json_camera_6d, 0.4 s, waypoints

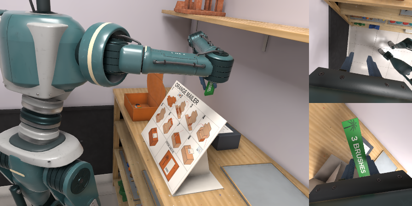R 241 -74 1112, 33 87 37, 89 -16 -42, 35. L -435 -190 1307, 5 86 51, 20 49 -85, 40. Base. Camera 1408, 8 -93 -37
{"right": {"position": [0.241, -0.074, 1.112], "rotation": [0.310, -0.469, 0.827, 0.892, -0.156, -0.423], "gripper": 0.035}, "left": {"position": [-0.435, -0.190, 1.307], "rotation": [0.979, -0.140, 0.149, 0.200, 0.492, -0.847], "gripper": 0.040}, "base": [0.000, 0.000, 0.000]}

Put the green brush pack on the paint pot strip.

{"right": {"position": [0.138, -0.175, 1.152], "rotation": [0.066, -0.525, 0.849, 0.948, -0.231, -0.217], "gripper": 0.033}, "left": {"position": [-0.434, -0.191, 1.306], "rotation": [0.979, -0.141, 0.149, 0.200, 0.492, -0.848], "gripper": 0.040}, "base": [0.000, 0.000, 0.000]}
